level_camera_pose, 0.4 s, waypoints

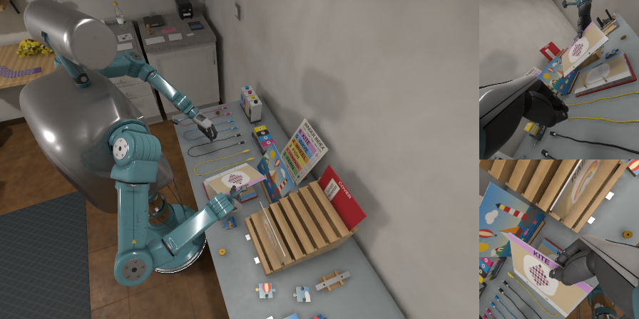R -12 844 470, -4 37 93, 34 88 -33, 0, tips 17 39 124, 20 52 124, 5 49 124. L -132 899 795, 32 93 -19, -80 37 47, 0, tips 14 -39 124, 21 -48 125, 4 -49 125. Base. Camera 1020, 1 80 59, 100 -1 0
R497711367496537593534588467000t500500500i500500500m500500500 L467725449532593481420537547000t500500500i500500500m500500500 B500500500

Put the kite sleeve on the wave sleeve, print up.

R488725373505529596512595471000t502530485i499482491m500490494 Lt501498499i500497500
